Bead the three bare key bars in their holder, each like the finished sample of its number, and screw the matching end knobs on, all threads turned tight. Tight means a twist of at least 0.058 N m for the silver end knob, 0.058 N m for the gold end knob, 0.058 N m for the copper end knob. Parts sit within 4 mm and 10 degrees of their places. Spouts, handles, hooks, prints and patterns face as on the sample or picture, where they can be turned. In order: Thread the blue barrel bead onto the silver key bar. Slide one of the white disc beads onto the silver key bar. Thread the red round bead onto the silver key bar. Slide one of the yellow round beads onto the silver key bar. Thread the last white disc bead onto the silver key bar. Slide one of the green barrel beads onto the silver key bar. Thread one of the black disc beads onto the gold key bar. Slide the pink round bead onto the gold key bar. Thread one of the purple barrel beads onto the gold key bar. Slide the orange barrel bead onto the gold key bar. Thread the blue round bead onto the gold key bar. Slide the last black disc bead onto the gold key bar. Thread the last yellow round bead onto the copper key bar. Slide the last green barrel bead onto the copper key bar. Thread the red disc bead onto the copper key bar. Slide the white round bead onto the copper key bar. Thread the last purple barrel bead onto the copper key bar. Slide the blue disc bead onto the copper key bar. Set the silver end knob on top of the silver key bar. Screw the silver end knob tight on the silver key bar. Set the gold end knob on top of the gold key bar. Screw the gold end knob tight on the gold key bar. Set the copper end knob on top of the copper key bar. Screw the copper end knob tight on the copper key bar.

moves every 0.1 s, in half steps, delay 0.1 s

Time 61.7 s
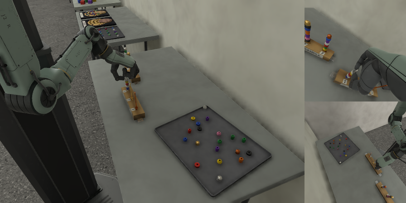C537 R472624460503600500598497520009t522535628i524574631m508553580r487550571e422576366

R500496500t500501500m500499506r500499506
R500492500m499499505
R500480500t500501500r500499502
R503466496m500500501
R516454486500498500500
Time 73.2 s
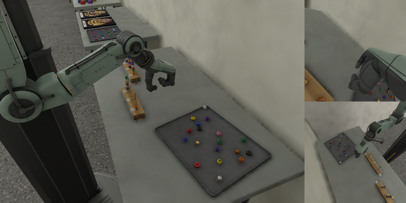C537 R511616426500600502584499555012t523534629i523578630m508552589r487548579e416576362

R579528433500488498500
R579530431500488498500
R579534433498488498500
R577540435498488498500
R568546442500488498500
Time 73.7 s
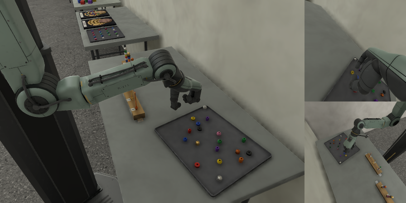C537 R534624408501600502576498565012t523534629i523578630m508552589r487548579e429576366

R558550450500490498500
R540548466
R519540481498498500500
R505524493
R502508498498500498500
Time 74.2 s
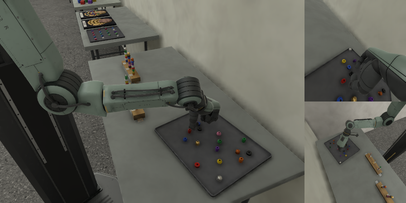C537 R547637396501600503571498570012t523534629i523578630m508552589r487548579e443574366

hold
R498500502
hold
hold
R503508505
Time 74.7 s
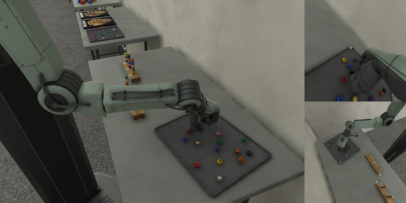C537 R547638396502600502571497570012t523534629i523578630m508552589r487548579e443574366

R507518507t500501500i500498500
R507522505t500505500i501495500
R502522502
R500518500i501495500
R500510500i500495500
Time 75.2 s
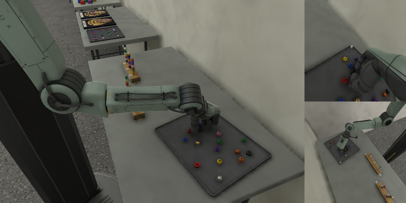C537 R548643397502600502571498570006t523538629i524574630m508552589r487548579e444574366

R500504500i500495500
Rt499502500i500495500
R500500500t500499500i500499500
Rt500502499i500498499m500500499r500500499
Rt501504497i501496497m500500496r500500497
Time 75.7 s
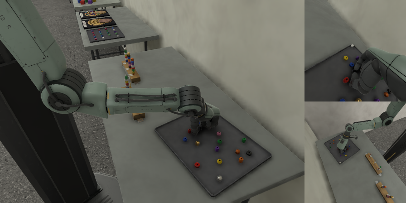C537 R548644397502600502571497570002t522539629i524569631m508552589r487548579e445574366

Rt501506497i501495497r500500496
R500498500m500500496r500500496
R500482500t500507498i501494498m500500496r500500497
R498464502m500500496r500500497
R484444510500502500500i501494497m500500496r500500497
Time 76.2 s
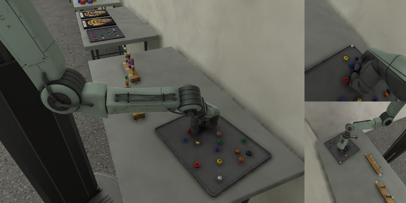C537 R548642397502600502571497570002t522539629i524569631m508552583r487548574e444574366

R469430520500506500500m500500496r500501497
R450426533500508500500m500500496r500501497
R435434543500510502500
R424444549500514502500m500501498r500501498
R417450554502514500500
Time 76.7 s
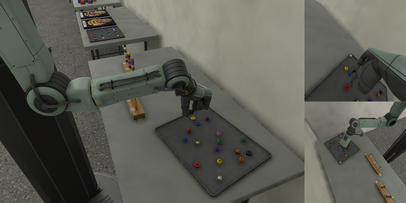C537 R538625404502600501575497566002t522539629i524568631m508552577r487549570e433576367

R415458556502514500500
R412466557500514502500m500501499r500502499
R415472556500514502500
R417476556502514502500
R419480552502514502500
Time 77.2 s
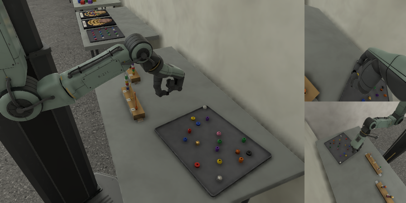C537 R515614419503600501584497555003t522539629i524568631m508554576r487552568e415576362

R422484549500514500500
R426488549502512500500
R428494548502512502500
R430498546500512502500
R430506546500512502500
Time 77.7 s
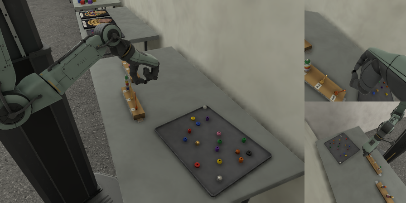C537 R494610433503600501590497543003t522539629i524568631m508554575r487552568e411575353

R433512544502510502500
R450520533502508502500
R471524520
R487518508500502502500
hold
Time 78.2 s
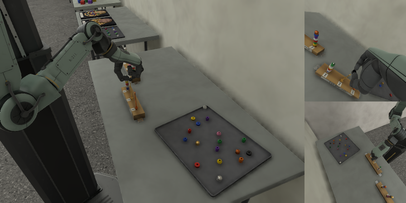C537 R479613442503600501594497535003t522539629i524568631m508554575r487552568e415575351

hold
hold
R502508500
R502516500
R500522500
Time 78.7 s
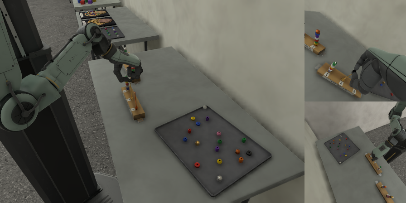C537 R478614443503600501594497535003t522539629i524568631m508554575r487552568e415575351

R500524500
R500534500
R500540500
R500548502
R500552502
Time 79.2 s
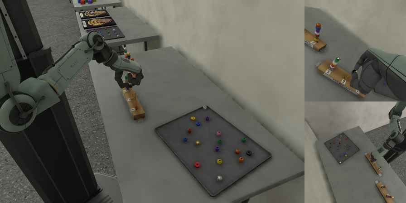C537 R478622442502600501594498535003t521539629i524568631m508554575r487552568e414575349

R500548500
R500540500t502505497i501496498
R500530500t500502499i500499499
R500520502t499500500i500501500
R500510502t500499500
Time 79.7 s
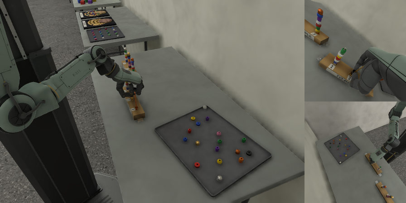C537 R478635442502600501594498535003t522539629i525568631m508554575r487552568e414575349

Rt500498500i500501500
Ri499502500
Rt500497500i499506500m500499505r500498504
Rt501496500i499508500m500498508r500499506
Rt501497500m500499510r500499506
